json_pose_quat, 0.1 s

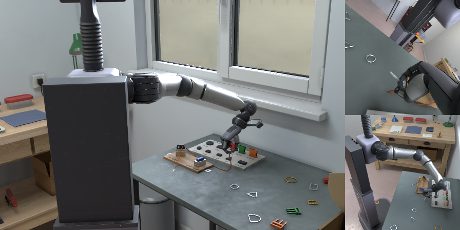R 246 -495 90, -8 -4 -100, -35 94 -1, 0, tips 15 32 91, 16 43 92, 5 37 54, -8 36 48. Base. Camera -1234 -214 742, 95 -3 -31, -4 -100 -2
{"arm": {"position": [0.246, -0.495, 0.090], "rotation": [0.045, 0.178, -0.983, 0.012], "gripper": 0.000, "thumb": [0.015, 0.032, 0.091], "index": [0.016, 0.043, 0.092], "middle": [0.005, 0.037, 0.054], "ring": [-0.008, 0.036, 0.048]}, "base": [0.000, 0.000, 0.000]}

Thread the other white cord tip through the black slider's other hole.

{"arm": {"position": [0.300, -0.456, 0.091], "rotation": [0.049, 0.070, -0.996, 0.003], "thumb": [0.017, 0.045, 0.083], "index": [0.019, 0.030, 0.083], "middle": [0.005, 0.038, 0.053], "ring": [-0.008, 0.036, 0.047]}}
